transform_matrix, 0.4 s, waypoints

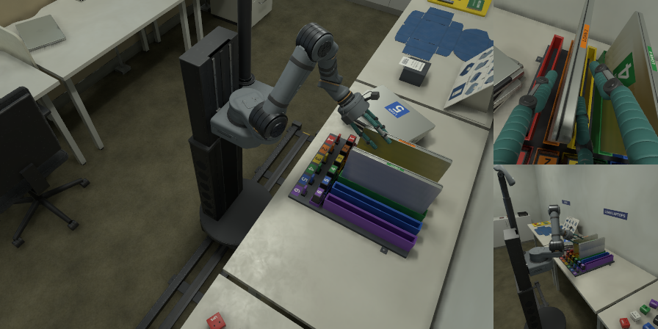R 547 180 207, 83 1 -56, 48 -51 71, 60. Base. Camera 593 -828 1192, -33 51 -79, 84 54 0
matrix: 0.275 0.483 0.831 0.547 0.862 -0.506 0.008 0.180 0.425 0.715 -0.556 0.207; gripper: 0.060
base: 0.000 0.000 0.000

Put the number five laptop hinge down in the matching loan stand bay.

matrix: 0.275 0.483 0.831 0.546 0.862 -0.506 0.008 0.180 0.425 0.715 -0.556 0.302
